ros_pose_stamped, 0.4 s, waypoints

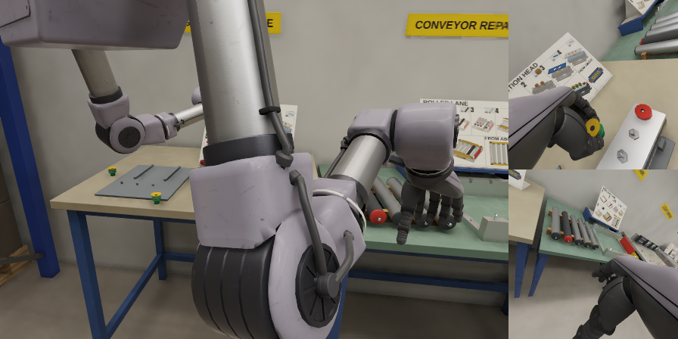R 400 -340 167, 0 0 -100, 100 0 0, 96, tips 15 -12 123, 26 105 124, 5 106 125, -16 106 122, -40 102 103. L 542 350 132, 1 0 -100, -97 -23 -1, 21, tips 14 -29 124, 22 -65 126, 5 -65 125, -12 -43 56, -28 -40 51. Base. Camera -161 -480 444, 67 66 -33, 71 -70 2
right_pose: {position: {x: 0.4003, y: -0.3399, z: 0.1665}, orientation: {x: -0.705, y: -0.709, z: -0.001, w: 0.000}}
right_gripper: {position: 0.0960}
right_thumb: {thumb_x: 0.0150, thumb_y: -0.0121, thumb_z: 0.1230}
right_index: {index_x: 0.0259, index_y: 0.1055, index_z: 0.1244}
right_middle: {middle_x: 0.0050, middle_y: 0.1064, middle_z: 0.1253}
right_ring: {ring_x: -0.0161, ring_y: 0.1062, ring_z: 0.1217}
right_little: {little_x: -0.0397, little_y: 0.1021, little_z: 0.1032}
left_pose: {position: {x: 0.5420, y: 0.3496, z: 0.1322}, orientation: {x: -0.785, y: 0.620, z: -0.004, w: 0.002}}
left_gripper: {position: 0.0211}
left_thumb: {thumb_x: 0.0142, thumb_y: -0.0288, thumb_z: 0.1241}
left_index: {index_x: 0.0221, index_y: -0.0651, index_z: 0.1258}
left_middle: {middle_x: 0.0050, middle_y: -0.0647, middle_z: 0.1248}
left_ring: {ring_x: -0.0117, ring_y: -0.0426, ring_z: 0.0558}
left_little: {little_x: -0.0277, little_y: -0.0398, little_z: 0.0510}
base: {forward: 0.0000, left: 0.0000, turn_left: 0.000}

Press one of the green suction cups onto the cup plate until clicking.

right_pose: {position: {x: 0.4004, y: -0.3399, z: 0.1666}, orientation: {x: -0.705, y: -0.709, z: -0.002, w: 0.000}}
right_thumb: {thumb_x: 0.0150, thumb_y: -0.0120, thumb_z: 0.1231}
right_index: {index_x: 0.0259, index_y: 0.1054, index_z: 0.1244}
right_middle: {middle_x: 0.0050, middle_y: 0.1063, middle_z: 0.1253}
right_ring: {ring_x: -0.0161, ring_y: 0.1062, ring_z: 0.1218}
right_little: {little_x: -0.0397, little_y: 0.1020, little_z: 0.1032}
left_pose: {position: {x: 0.5313, y: 0.2959, z: 0.1458}, orientation: {x: -0.795, y: 0.607, z: 0.000, w: 0.000}}
left_gripper: {position: 0.0061}
left_thumb: {thumb_x: 0.0200, thumb_y: -0.0653, thumb_z: 0.1073}
left_index: {index_x: 0.0201, index_y: -0.0435, index_z: 0.1174}
left_middle: {middle_x: 0.0050, middle_y: -0.0467, middle_z: 0.1169}
left_ring: {ring_x: -0.0116, ring_y: -0.0422, ring_z: 0.0561}
left_little: {little_x: -0.0275, little_y: -0.0399, little_z: 0.0510}
base: {forward: 0.0001, left: 0.0001, turn_left: 0.000}
